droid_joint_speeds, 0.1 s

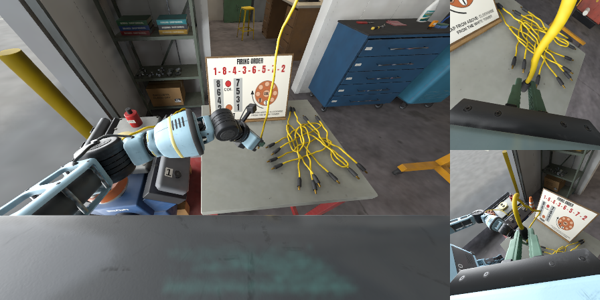R joints 138 53 -81 79 127 -83 -19, 487 -258 1448, 39 67 -64, 86 -51 -1, 14. L joints 77 12 -78 90 57 -50 20, 498 -134 979, 30 -65 -69, -86 -50 10, 15. Torso joints 498. Base. Head 0 52. Camera 115 0 1415, 62 0 -79, 0 -100 0

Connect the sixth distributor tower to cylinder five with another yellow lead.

[-0.02, 0.09, -0.08, 0.20, -0.16, 0.21, 0.36, 1.00, 0.09, 0.11, 0.05, 0.07, 0.24, -0.04, -0.19, 1.00, 0.000, 0.000, 0.000, 0.00, 0.00, 0.00]
